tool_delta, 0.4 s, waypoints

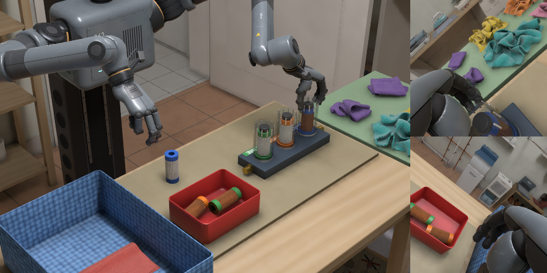R -157 913 1441, 0 100 0, 65 0 -76, 48, tips 17 14 123, 26 79 125, 6 79 125, -13 40 67. L 303 1009 1758, -1 100 -1, -80 -1 -60, 50, tips 17 -12 124, 26 -78 124, 6 -79 124, -13 -42 57. Base. Camera 1990, 0 54 84, 100 1 0

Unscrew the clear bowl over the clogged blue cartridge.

R500499499500500500499t500500500i500501500m500500500r500500499 L499499496501501435485t501479497i499510499m500509498r500500500 B500500500
